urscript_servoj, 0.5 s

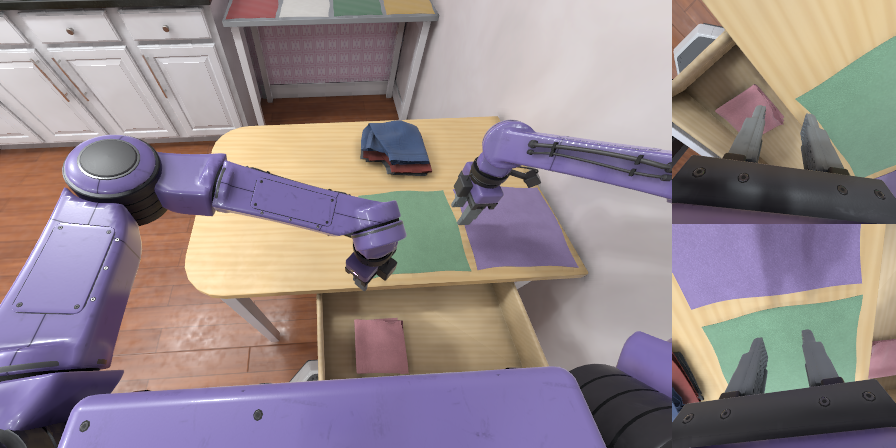R joints 125 60 39 106 -56 -79 -31, 480 -327 883, -1 1 -100, -100 0 1, 41. L joints 96 6 75 107 65 85 120, 337 -87 870, 1 -5 -100, 70 -71 5, 42. Torso joints 731. Base. Head -3 58. Camera 119 -4 1432, 53 -3 -85, -5 -100 0
servoj([2.1825, 1.0449, 0.6734, 1.8555, -0.9700, -1.3754, -0.5497]) # right
rq_move(143) # right
servoj([1.6700, 0.1024, 1.3071, 1.8628, 1.1411, 1.4841, 2.0967]) # left
rq_move(140) # left
set_torso([0.731])
set_base([0.000, 0.000, 0.0000])
set_head([-0.0540, 1.0116])

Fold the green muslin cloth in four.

servoj([2.1528, 1.0389, 0.6718, 1.8367, -0.9884, -1.3458, -0.5782]) # right
servoj([1.6426, 0.0089, 1.3223, 1.5288, 1.1873, 1.5812, 2.2263]) # left
